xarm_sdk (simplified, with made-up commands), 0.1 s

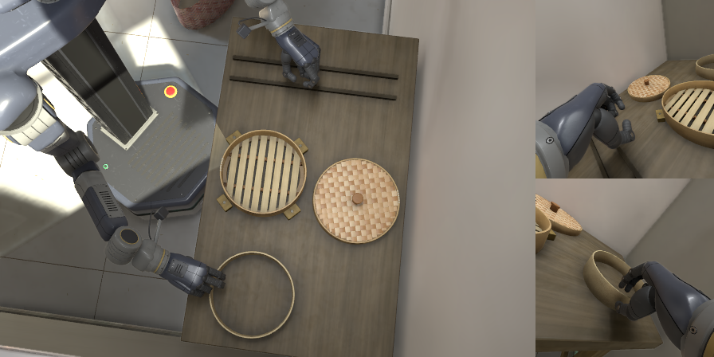R 549 -231 47, 48 13 -87, 84 23 50, 26, tips 15 26 124, 24 67 125, 6 67 125, -10 40 66, -22 39 59. L 430 264 137, 37 -35 -86, -93 -7 -37, 12, tips 17 -28 106, 18 -66 108, 6 -44 74, -10 -40 66, -21 -39 59. Base. Camera 707 -196 1463, -14 17 -98, 79 62 -1
right.set_servo_cartesian([548.6, -231.1, 47.1, 150.0, 0.0, 105.2])
right.set_gripper_position(231)
right.move_thumb(14.8, 26.1, 124.0)
right.move_index(23.6, 67.4, 125.3)
right.move_middle(6.4, 67.0, 125.0)
right.move_ring(-10.1, 40.2, 66.1)
right.move_little(-21.5, 39.2, 59.3)
left.set_servo_cartesian([430.1, 264.3, 137.0, -156.6, -20.3, -94.1])
left.set_gripper_position(104)
left.move_thumb(17.4, -28.0, 106.3)
left.move_index(17.8, -65.7, 108.2)
left.move_middle(6.3, -43.7, 74.5)
left.move_ring(-10.1, -40.3, 65.9)
left.move_little(-21.1, -39.4, 59.4)
base.move(0.0, 0.0, 0.0)

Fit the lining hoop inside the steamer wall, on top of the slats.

right.set_servo_cartesian([548.8, -231.2, 46.9, 150.0, 0.0, 105.3])
right.set_gripper_position(197)
right.move_thumb(14.8, 29.1, 124.0)
right.move_index(23.6, 63.3, 125.3)
right.move_middle(6.4, 63.0, 125.0)
right.move_ring(-10.4, 40.3, 65.6)
right.move_little(-20.8, 38.8, 59.3)
left.set_servo_cartesian([430.1, 264.2, 136.8, -156.6, -20.3, -94.1])
left.set_gripper_position(107)
left.move_thumb(17.2, -27.8, 106.3)
left.move_index(17.8, -66.0, 108.1)
left.move_middle(6.3, -43.7, 74.6)
left.move_ring(-10.1, -40.3, 65.7)
left.move_little(-21.5, -39.4, 59.4)
base.move(0.0, 0.1, 0.0)
